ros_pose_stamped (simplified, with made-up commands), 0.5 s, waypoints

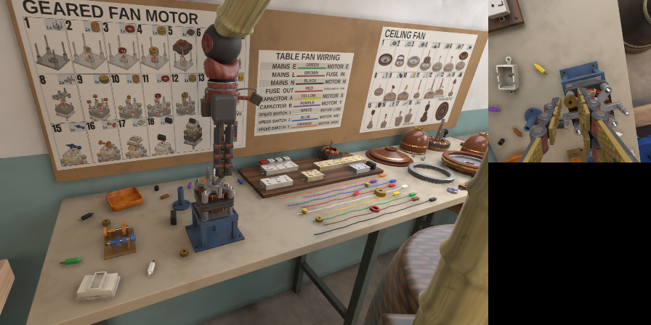R 436 419 178, 0 0 -100, -97 -23 1, 25. Camera -174 368 459, 91 -1 -41, 1 -100 4
pose: {position: {x: 0.4360, y: 0.4189, z: 0.1781}, orientation: {x: 0.785, y: -0.619, z: -0.001, w: 0.002}}
gripper: {position: 0.0245}

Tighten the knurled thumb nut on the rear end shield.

pose: {position: {x: 0.4355, y: 0.4189, z: 0.1784}, orientation: {x: 0.996, y: -0.084, z: -0.003, w: 0.001}}
